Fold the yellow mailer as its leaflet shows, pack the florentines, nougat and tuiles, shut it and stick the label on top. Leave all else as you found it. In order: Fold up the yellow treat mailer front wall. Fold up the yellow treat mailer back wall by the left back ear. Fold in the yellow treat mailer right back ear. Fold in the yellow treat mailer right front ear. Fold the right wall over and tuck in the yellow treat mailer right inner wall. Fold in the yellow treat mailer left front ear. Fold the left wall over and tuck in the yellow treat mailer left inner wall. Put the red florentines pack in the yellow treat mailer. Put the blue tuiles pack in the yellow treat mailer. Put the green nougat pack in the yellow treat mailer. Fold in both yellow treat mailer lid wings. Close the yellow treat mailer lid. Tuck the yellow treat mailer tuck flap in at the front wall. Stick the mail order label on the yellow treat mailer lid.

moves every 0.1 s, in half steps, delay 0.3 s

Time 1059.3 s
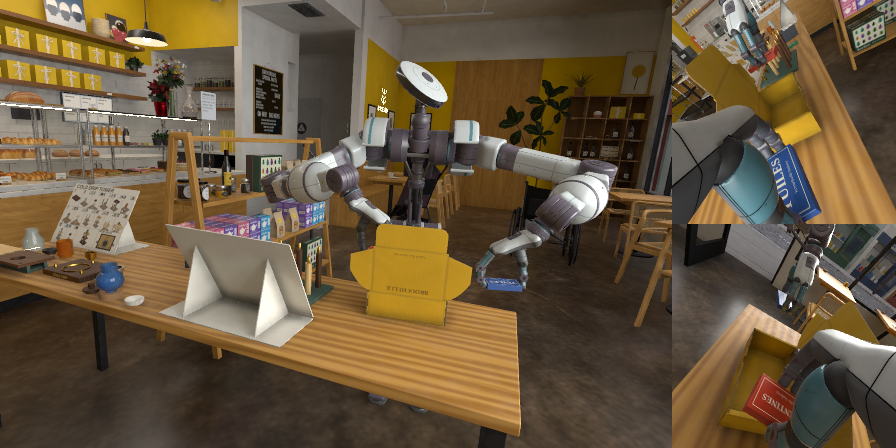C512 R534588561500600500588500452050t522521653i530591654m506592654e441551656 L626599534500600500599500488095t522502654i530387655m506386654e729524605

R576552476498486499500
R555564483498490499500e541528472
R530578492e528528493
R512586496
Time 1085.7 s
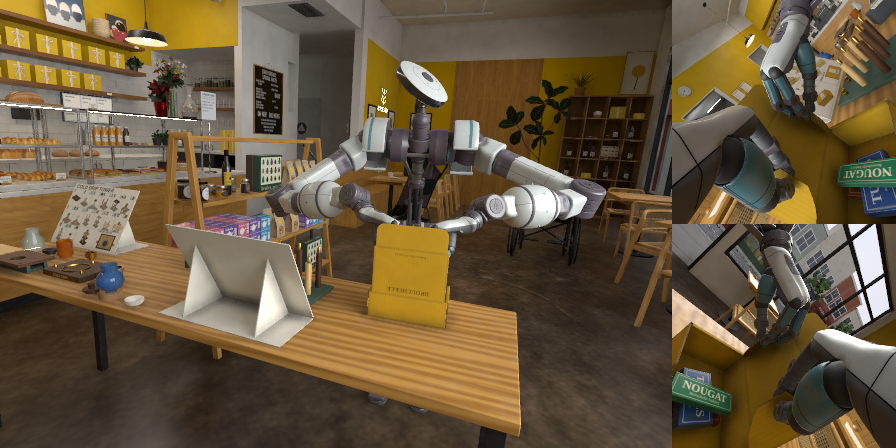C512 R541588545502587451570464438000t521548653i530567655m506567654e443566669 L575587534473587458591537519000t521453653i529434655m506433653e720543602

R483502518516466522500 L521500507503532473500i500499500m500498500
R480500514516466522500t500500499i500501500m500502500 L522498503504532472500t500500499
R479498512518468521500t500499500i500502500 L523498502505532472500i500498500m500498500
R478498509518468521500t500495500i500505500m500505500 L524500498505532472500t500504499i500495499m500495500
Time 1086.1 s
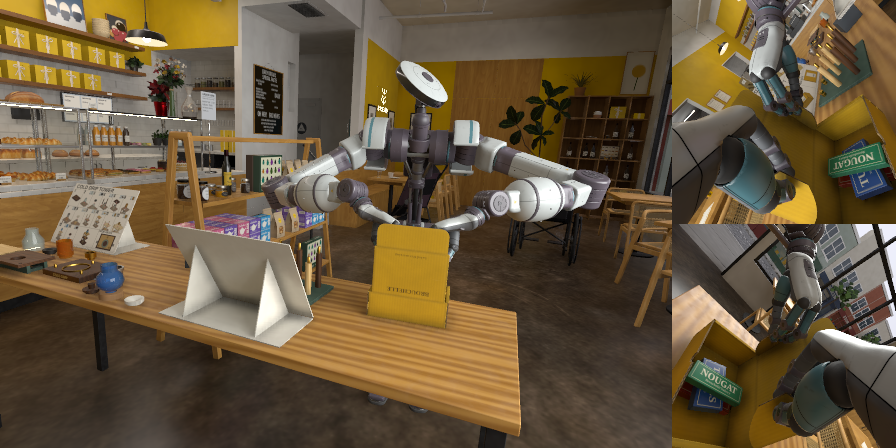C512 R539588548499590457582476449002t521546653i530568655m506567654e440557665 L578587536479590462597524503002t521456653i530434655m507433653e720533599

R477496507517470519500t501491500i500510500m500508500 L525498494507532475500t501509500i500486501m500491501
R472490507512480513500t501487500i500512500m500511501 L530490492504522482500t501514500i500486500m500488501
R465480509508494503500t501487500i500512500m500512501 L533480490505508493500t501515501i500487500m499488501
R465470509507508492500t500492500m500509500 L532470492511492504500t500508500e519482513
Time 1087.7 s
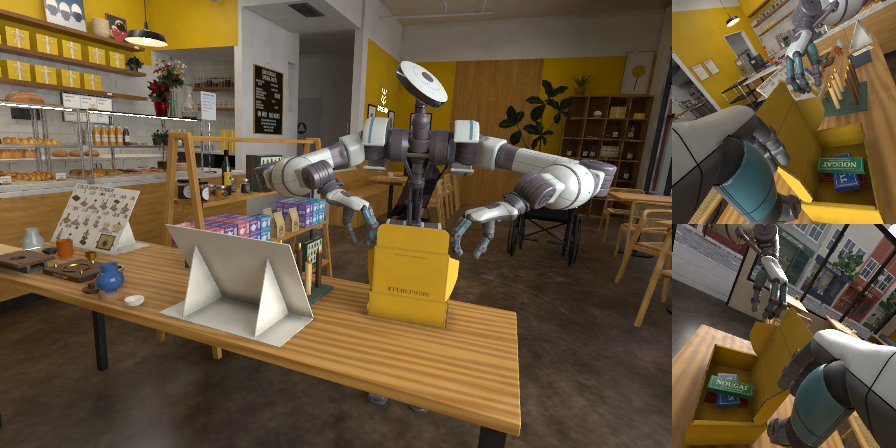C512 R520577553525596490571475434043t521526653i530590654m506590654e431542670 L597576531474596504594525522044t521474653i530410655m505410655e725524601

R472510495515526476500 L523510483527474514500
R472512495516526474500 L521514482526474516500
R473514493516526474500 L520514479524472515500
R477514494516526474500 L519516481524474515500
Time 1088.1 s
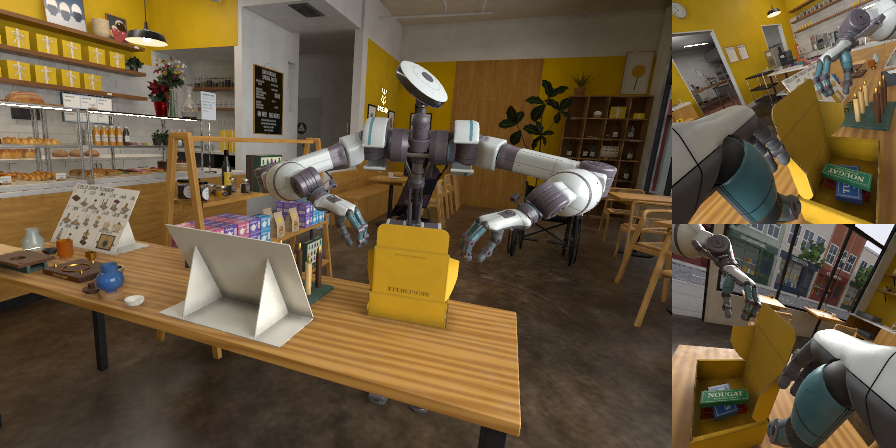C512 R515578552540591495552473419043t521526653i530590654m506590654e430544676 L601577527463591516585527544044t521474653i530410655m505410655e727525604

R481514493516526474500e495500521 L514512484524474515500
R484516492516526474500 L511516487526474516500
R486518491515528476500 L506516487526474516500
R493520491515526476500 L502520488526474516500
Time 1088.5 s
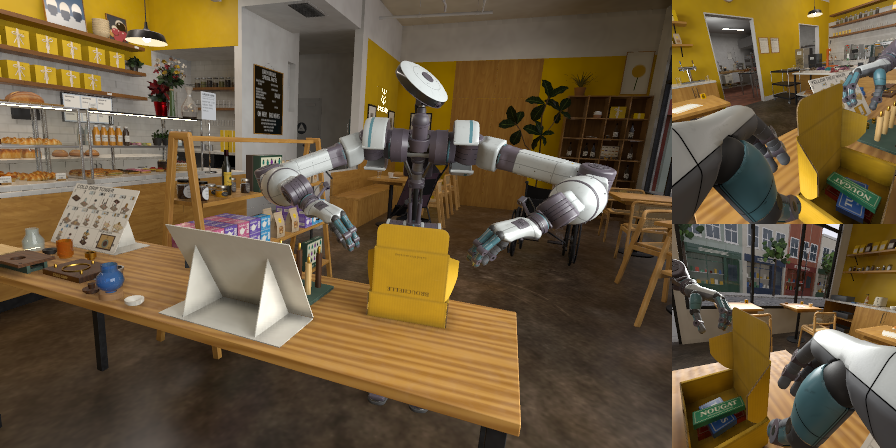C512 R510581551556583496531475408043t521526653i530590654m506590654e429545681 L604580524450583524572526564044t521474653i530410655m505410655e730527607

R497518490516526474500 L500520489526474516500
R501520490516526474500 L494520492527474514500
R502522488516526474500 L492522493525472513500e502500501
R506522487515526476500 L488520492524472515500
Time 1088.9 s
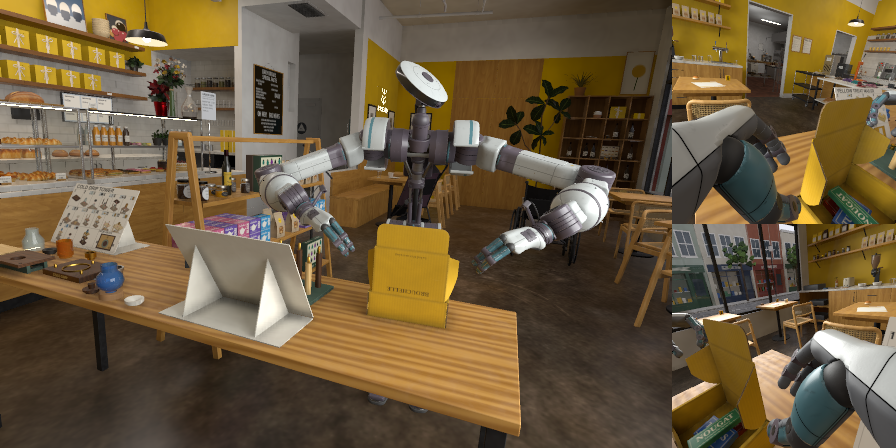C512 R509584549569572493510481402043t521526653i530590654m506590654e428546684 L604583522436572528557519580044t521474653i530410655m505410655e731529609

R509526486517526476500 L486524493524474515500
R512522485516528474500 L484526492526474516500
R511522487515526476500 L486524493524476515500
R507516492510516484500 L491516497516484510500
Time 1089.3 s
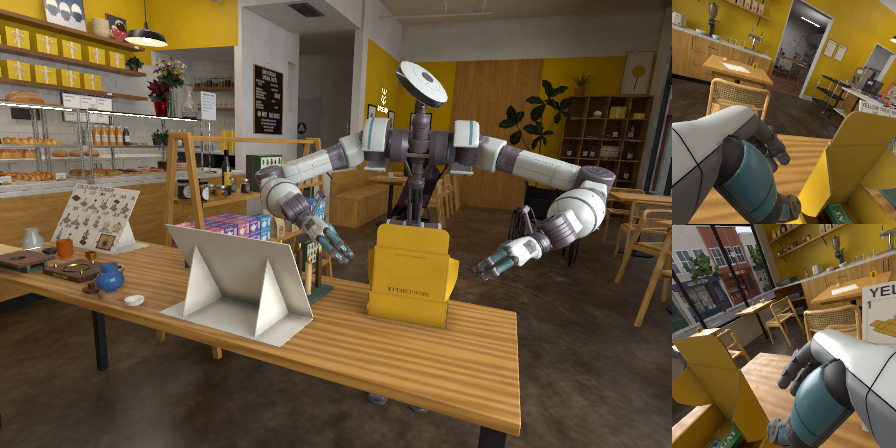C512 R510588546579560487489493401043t521526653i530590654m506590654e429548686 L602586520425560527539507592044t521474653i530410655m505410655e731530609

hold
L500498500500498500500
R499500502
hold
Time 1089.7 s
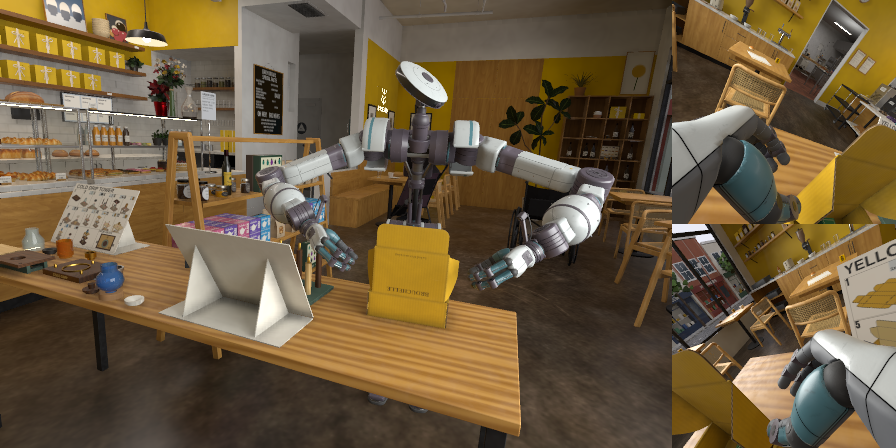C512 R512591544584550480475504403043t521526653i530590654m506590654e429549685 L599590519417549524526497596044t521474653i530410655m505410655e730532609

L500502500
hold
L498502499
L498502499
hold
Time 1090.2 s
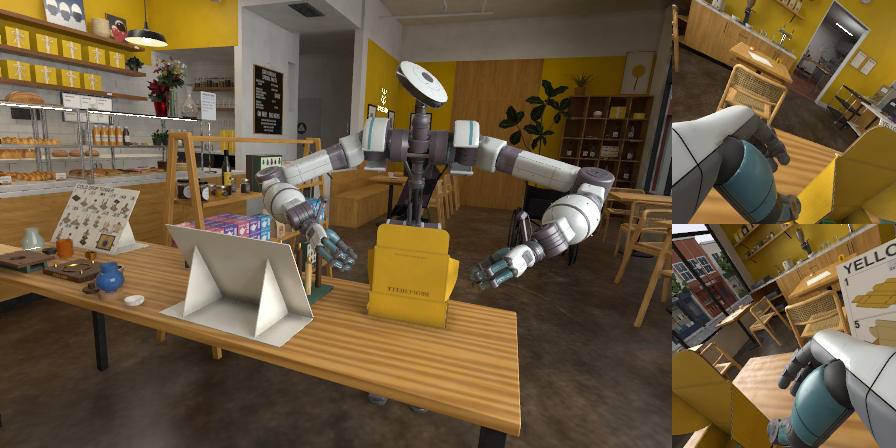C512 R512591544584550480475503403043t521526653i530590654m506590654e429549685 L599590519417550524526497597044t521474653i530410655m505410655e730532609

hold
hold
R520502492496506501500 L479500488498502499500
R541502487493510502500 L458500475496504501500
R545500486493508502500e520538490 L443500468495506502500e455520459
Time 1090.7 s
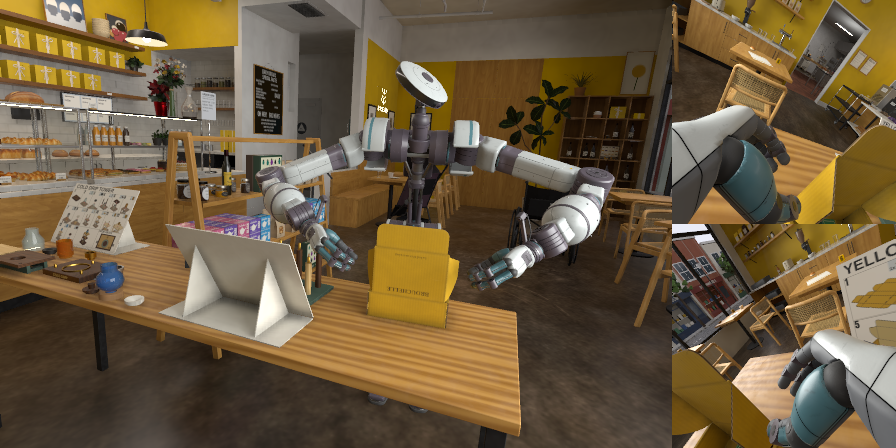C512 R512591544584550480475503403043t521526653i530590654m506590654e429549685 L599590519417550524526497597044t521474653i530410655m505410655e730532608

R534500488e521542495 L447502469496506501500
R529500495 L455498482496504501500
R530500500 L466500499
R527498501 L481500506
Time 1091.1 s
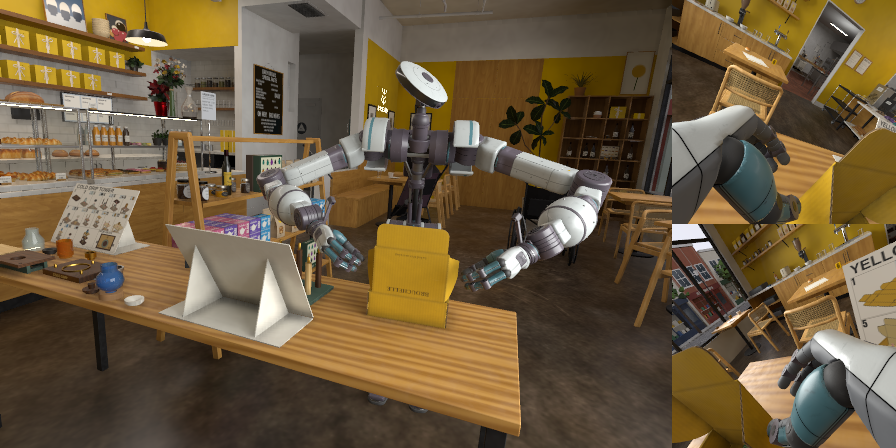C512 R518591542583550474470500405043t521526653i530590654m506590654e431553683 L592590515417550525528499596044t521474653i530410655m505410655e724535604

R525498500t500501500m500499500
R529500495m499500500
R535500491t501505500i499498500m500499500 L500500500
R536500487t501510498i499494499m500497499
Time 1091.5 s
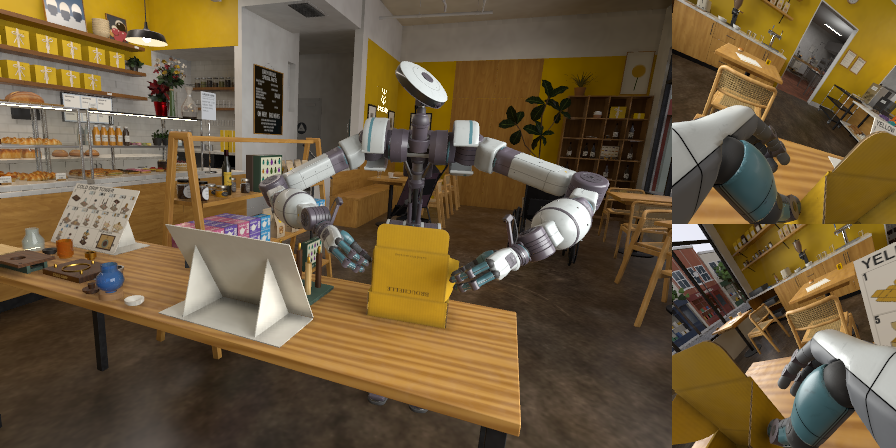C512 R523591541583550474470499405043t521526653i530590654m506590654e434559682 L585590513417550526530501595044t521474653i530410655m505410655e720536599

R536502489t501511498i500494499
R531500490t501513498i500492499m500495499
R533500490t501507499i500496500
R530500492t501500501i500500501m500498501
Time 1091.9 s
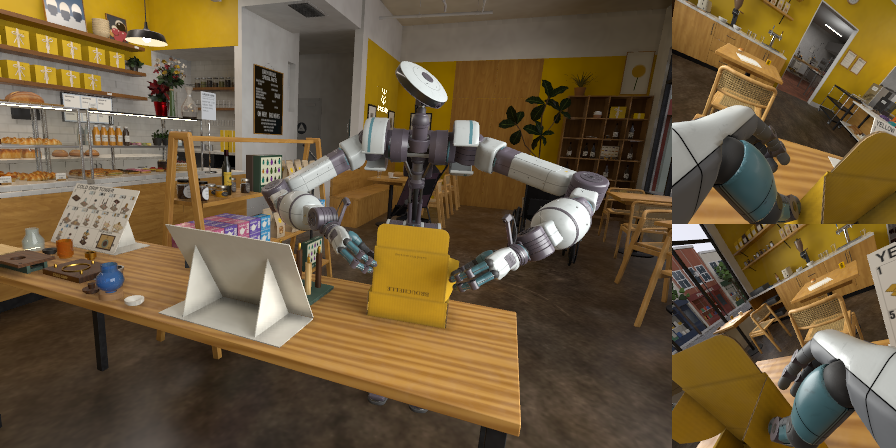C512 R530591540583550474470500405037t521530653i529588654m506589654e438563679 L585590513417550525530501595044t521474653i530410655m505410655e720536599

R530500492t501496502i500500501m500499501
R524500491t501497501i500499500
R518500491t501501500i500497500m500498500
R511502493m500497500
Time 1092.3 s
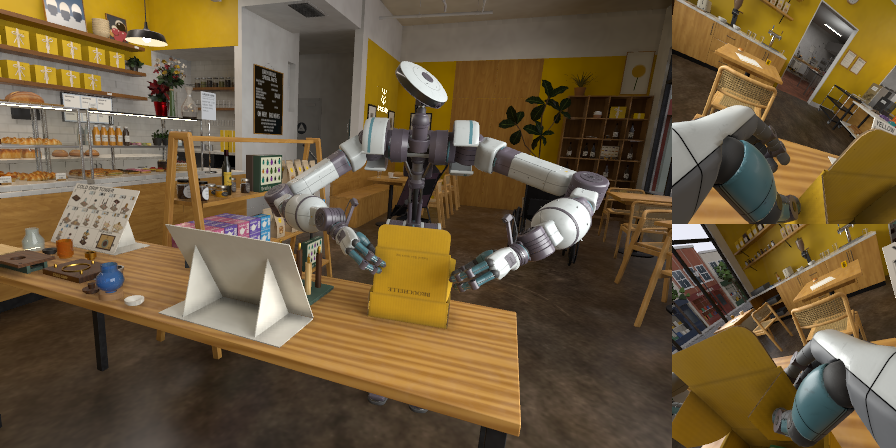C512 R536591538583550474470499405023t521540651i530583654m506584653e442568676 L585590513417550526530501595044t521474653i530410655m505410655e720536599

R506502494t501504500
Rt501504499i500497499m500498499
Rt501504499m500498499
Rm500498500 Lt501500501
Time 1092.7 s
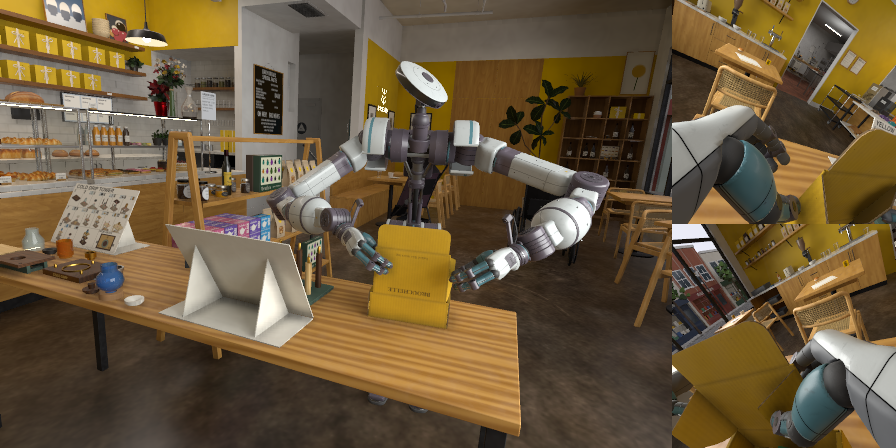C512 R540591536583550474470499405024t521537652i530581654m506582654e444571674 L585590513417550526530501595044t521474653i530410655m505410655e720536599

Ri500498500
Rt500503500i500497500
Rt500505499i500496499m500498499 Lt501501500
Rt501507499i500496499
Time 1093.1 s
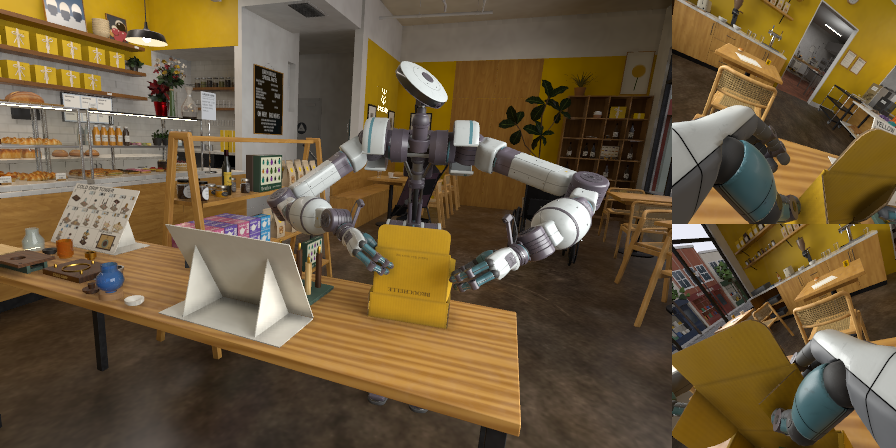C512 R540591536583550474470499405019t522540652i530580654m506580653e445571674 L585590513417550526530501595044t521474653i530410655m505410655e720536599

hold
Ri500496499m500497500
R500498500t500504499i500495499
Rt500504499m500497500
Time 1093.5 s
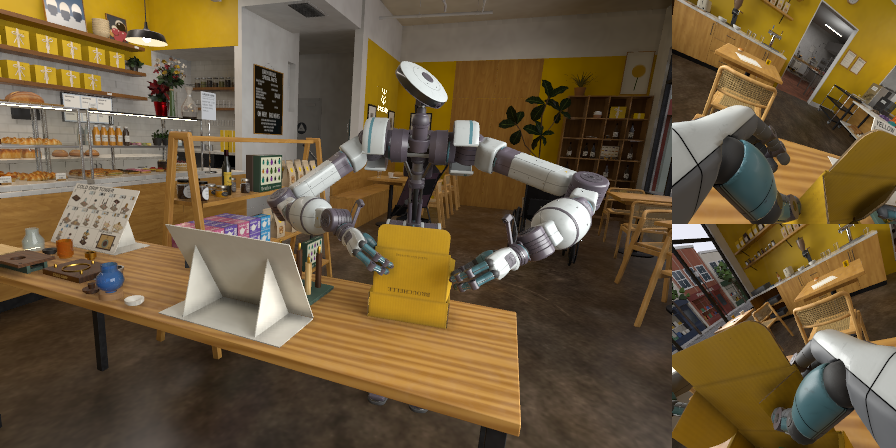C512 R540591536583550474470499405016t522542652i530578653m506579653e445571674 L585590513417550526530501595045t521475654i530410655m505410655e720536599

Rt500505499
R500500500t500502500i500498500 L500498500
Rt500503499i500498500 Lt500499500
Rt500504499i500497500m500499500 Lt500499499
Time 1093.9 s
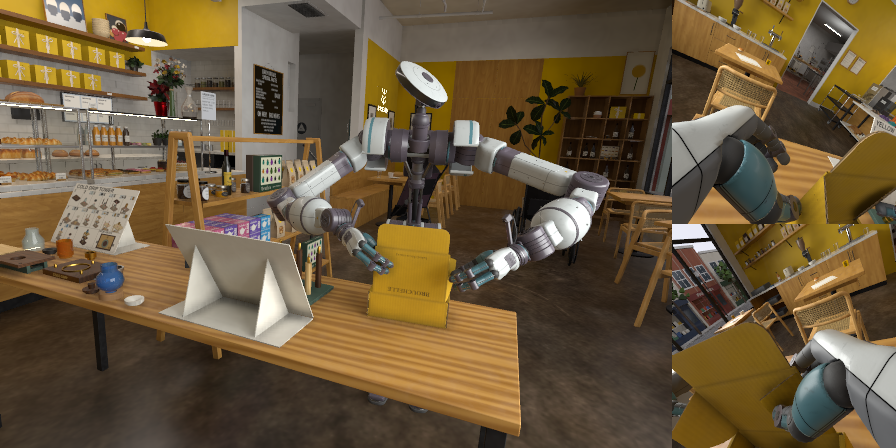C512 R540591536583550474470499405011t522545651i530575653m506576653e445571674 L585590513417550526530501595045t522475654i530410655m505410655e720536599

Rt501505499i500496499m500498500
Rm500497500
Rt500505499i500496499
Ri500496499m500497499
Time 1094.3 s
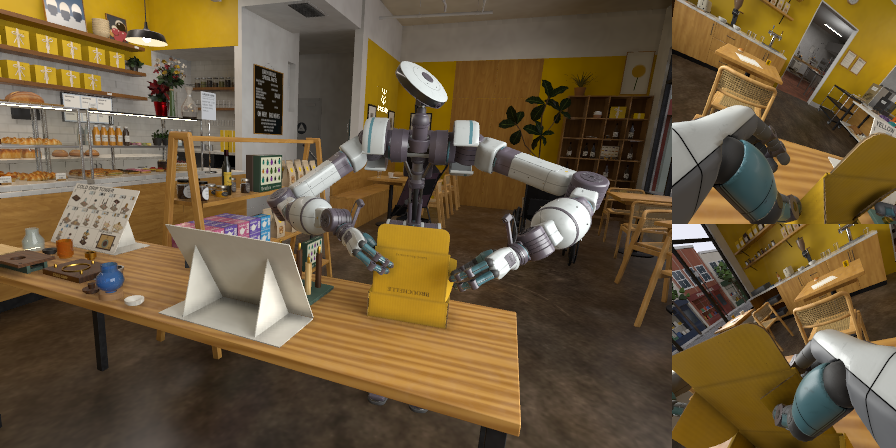C512 R540591535583550474470499405009t521546651i530574654m506575653e445571674 L585590513417550525530501595044t522474653i530410655m505410655e720535599

hold
Rt500505499i500495499m500497499 L512500508
L533500522t500500501
Rt500506498i500496499 L534500529
Ri500496499m500497499 L512500527
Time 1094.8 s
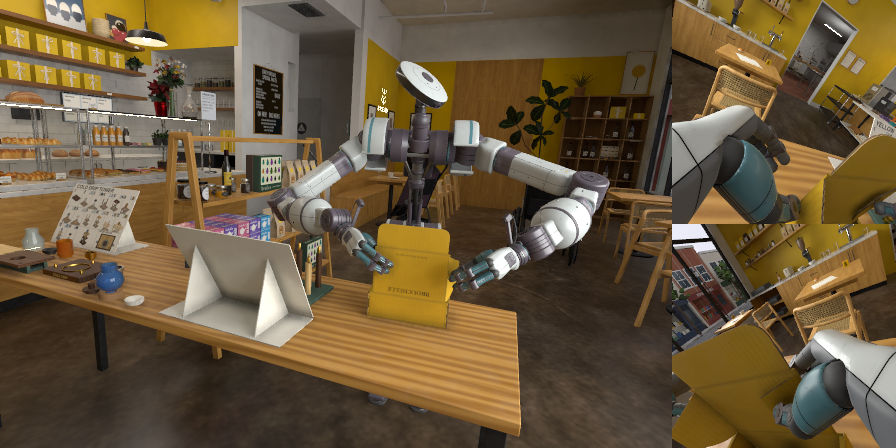C512 R540591535583550474470499405006t521547652i530573653m506574654e445571674 L585590513417550525530501595044t522474653i530410655m505410655e720535599

Rt501507498 L485500520
L477502511
L476500509t500498500i500502500m500502500
L471500511
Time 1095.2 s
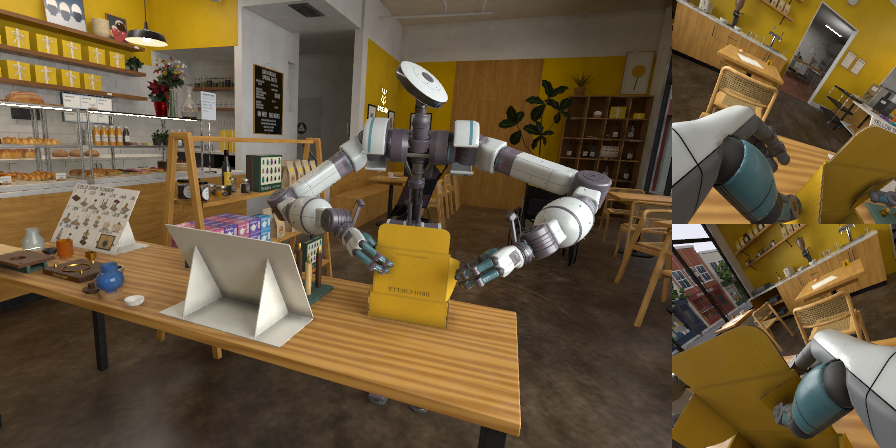C512 R540591536583550474470499405006t521547652i530572654m506573654e444571674 L589590518417550525530501596044t522474654i530410655m505410655e724535603

L466500512t500496500i500504500m500504500
L464500511t500496499i500503499m500501499
L464500511t501492498i500506499m500503499
L466500512t502487497i500508498m500504499
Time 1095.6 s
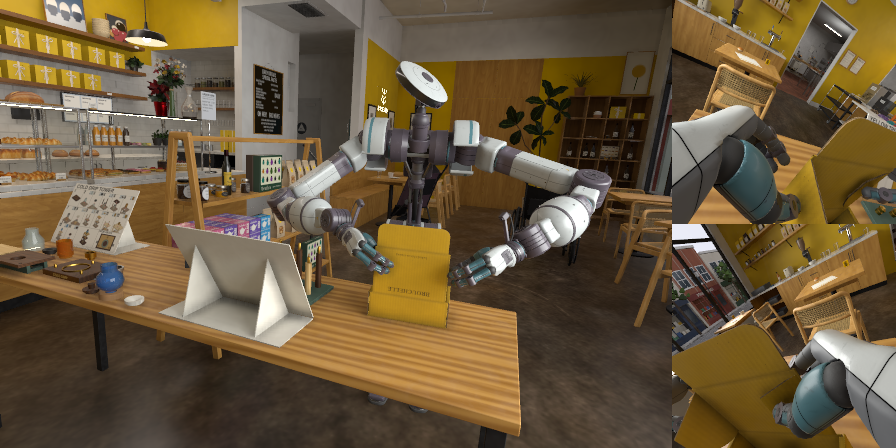C512 R540591535583550474470499405005t522547652i530572654m505573654e445571674 L585590520417550525530501595041t521473654i530411655m506411655e723533602

Rt500507498i500494499m501496499 L469500510t502495500i500503500m500502500
Rt500509497i500493498 L471500509t501499500
Rt500511496i500492497m500495498 L474500508t501501501i500499501m500500501
L478500503t501499500i500501500m500501500
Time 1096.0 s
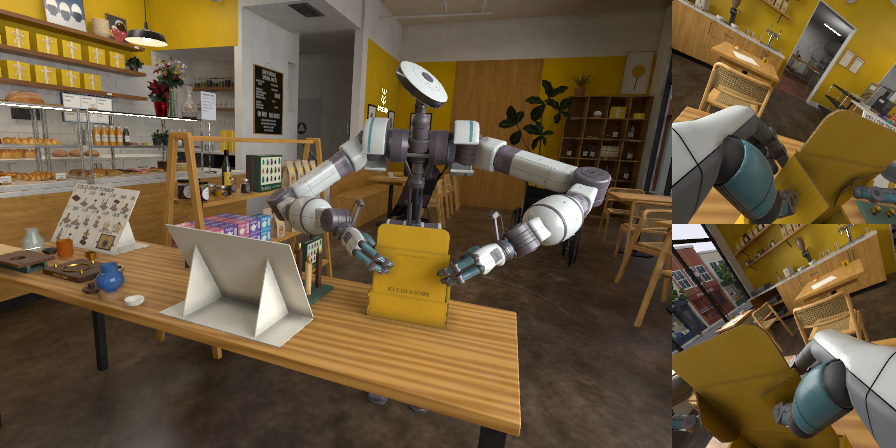C512 R540591535583550474470499405005t522547652i530573654m505573654e444571674 L578590523417550526530501595028t520465652i530418654m506415654e720531598

Rt501512496i500492497m500495498 L483500500m500502500
L488500498t501497500i500502500m500502500
Lt501496500i500502500m500502500
L496500499t501495499i500503499
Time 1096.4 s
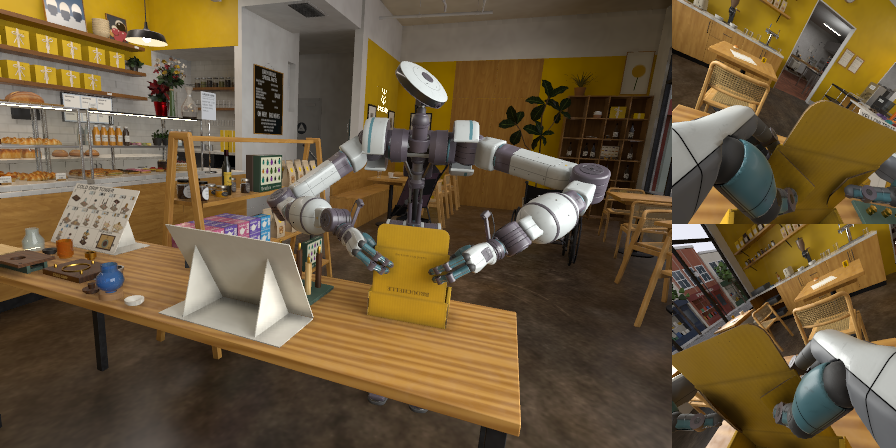C512 R540591535583550474470499405004t522547652i530572654m506572654e444571674 L573590524417550526530501595027t521464652i530418654m506416654e717528594

Lt501494499i500504499m500503499
Lt501494498i500504499
Rt500509497i499493498m500496498 Lt501494499
Rt500507498i499495499m500497499 Lt501494499i500503500m500502500
